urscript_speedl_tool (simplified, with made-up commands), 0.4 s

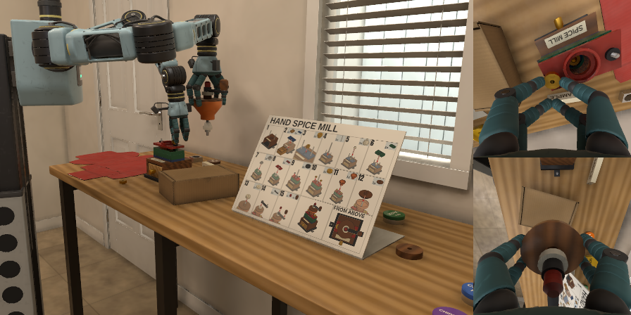R -89 104 1295, 0 100 0, 75 0 67, 76, tips 18 -45 131, 19 47 131, -19 47 131, -19 -45 131. L -198 253 1475, 8 100 2, -32 0 95, 19, tips 18 18 130, 19 -17 130, -19 -6 126, -19 7 126. Base. Camera 406, 0 21 98, 100 -1 0

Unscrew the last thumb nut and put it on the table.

right: speedl(in_tool([0.000, 0.000, 0.000, 0.00, 0.00, 0.00]), a=5)
right: rq_move(115)
right: set_thumb([0.000, 0.000, 0.000])
right: set_index([0.000, 0.000, 0.000])
right: set_middle([0.000, 0.000, 0.000])
right: set_ring([0.000, 0.000, 0.000])
left: speedl(in_tool([0.002, -0.011, -0.001, 0.05, -0.01, 0.58]), a=5)
left: rq_move(204)
left: set_thumb([0.000, 0.032, 0.009])
left: set_index([0.000, -0.051, 0.019])
left: set_middle([0.000, -0.021, 0.007])
left: set_ring([0.000, 0.022, 0.008])
set_base([0.000, 0.000, 0.000])
